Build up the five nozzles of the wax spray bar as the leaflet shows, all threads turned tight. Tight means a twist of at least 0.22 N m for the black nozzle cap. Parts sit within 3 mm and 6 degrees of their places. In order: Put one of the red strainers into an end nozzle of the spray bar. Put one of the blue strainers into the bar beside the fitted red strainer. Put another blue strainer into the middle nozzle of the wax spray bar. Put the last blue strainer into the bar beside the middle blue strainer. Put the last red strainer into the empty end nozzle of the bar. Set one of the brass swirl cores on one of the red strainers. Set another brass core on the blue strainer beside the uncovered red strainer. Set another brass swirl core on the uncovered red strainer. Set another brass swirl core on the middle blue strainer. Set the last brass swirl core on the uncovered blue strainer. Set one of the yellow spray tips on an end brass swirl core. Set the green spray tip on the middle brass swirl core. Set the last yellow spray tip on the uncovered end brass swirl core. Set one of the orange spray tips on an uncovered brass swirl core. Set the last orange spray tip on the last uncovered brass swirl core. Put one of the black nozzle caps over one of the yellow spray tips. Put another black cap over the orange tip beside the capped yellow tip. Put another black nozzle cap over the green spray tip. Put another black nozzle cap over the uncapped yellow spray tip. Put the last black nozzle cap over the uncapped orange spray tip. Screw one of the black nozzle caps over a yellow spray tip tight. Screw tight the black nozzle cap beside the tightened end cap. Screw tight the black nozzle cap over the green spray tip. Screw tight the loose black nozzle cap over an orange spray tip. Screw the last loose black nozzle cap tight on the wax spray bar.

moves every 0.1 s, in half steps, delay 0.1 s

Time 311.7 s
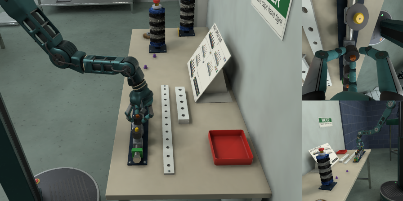C535 R476696493481598509411479541038t500471653i523513652m477513653e408628509

R498500500500504500500i496497500
R498500498500522500500t500504499i498499499m505497498
R500500498500546500500t500509497i493496496m511494496
R500500498500578502500t500511496i491495495m514492494
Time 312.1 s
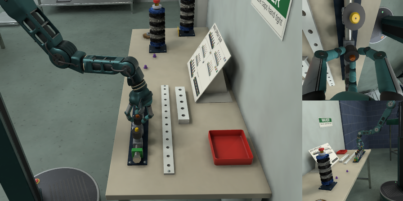C535 R476696493482598511416479550036t500470653i520512652m478513653e408628510

R498500498500602502500m513492495
R498500498500614500500
R498500498498618500500
R496500499498618500500t500509497
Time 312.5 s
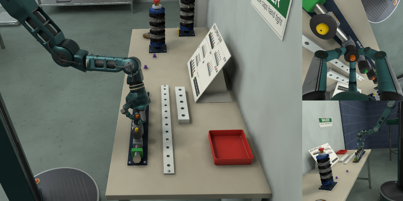C535 R476697493493598521469478593034t500472652i520511652m479512653e410627510

R496500499500618500500t500510497i490494496m514491494
R496500499500618502500t500512496i489493495m516490492
R496500499500620502500t500513496i487493494m517489492
R496500499502620502500m517489492
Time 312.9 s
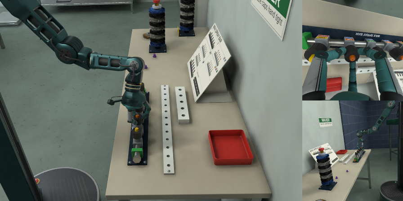C535 R477697493511598518548479585033t500473652i520511652m479512653e414623510

R494500499502618500500m517489492
R494500501502618502500m517489492
R494500501502618502500
R496500501502618502500
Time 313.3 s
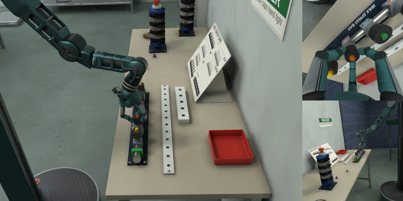C535 R477697493521598504595478522033t500473652i520512652m479512653e418620508

R496500501502618500500
R496500501502620500500
R496500501502620500500
R496500503502618500500
